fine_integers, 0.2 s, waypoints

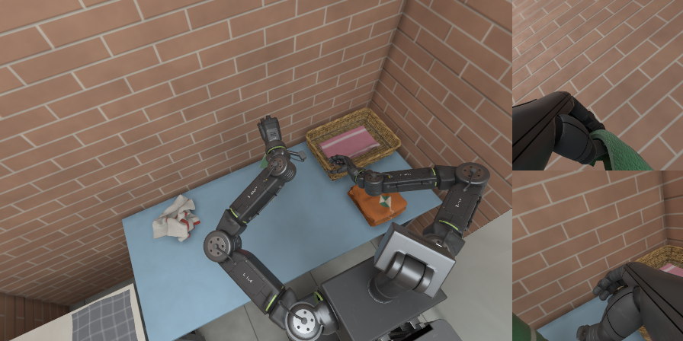R 534 -191 289, 55 67 -50, 77 -64 0, 44, tips 12 11 105, 17 67 106, 3 68 105, -11 68 102, -24 70 92. L 638 24 569, 80 -18 -57, -56 12 -82, 0, tips 12 -29 105, 18 -40 105, 6 -42 107, -10 -38 102, -24 -40 92. Base. Camera 41 291 1328, 50 -16 -85, -42 -91 -7
53413,-19100,28859,-21796,-10168,-12532,4392,1250,1110,10473,1719,6746,10557,348,6779,10533,-1068,6834,10208,-2358,6955,9181,63841,2442,56877,-14895,18413,-9672,0,1228,-2880,10468,1791,-3966,10465,591,-4210,10735,-1038,-3839,10242,-2354,-3993,9213,0,0,0

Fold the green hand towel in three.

53423,-19231,28824,-21789,-10154,-12533,4415,1260,1088,10473,1777,6678,10597,351,6785,10530,-1065,6839,10204,-2357,6971,9178,63850,2281,56891,-14890,18416,-9665,0,1606,-5675,9207,1569,-2599,9773,404,-3063,10102,-1060,-3871,10242,-2342,-4078,9210,4,-27,-2
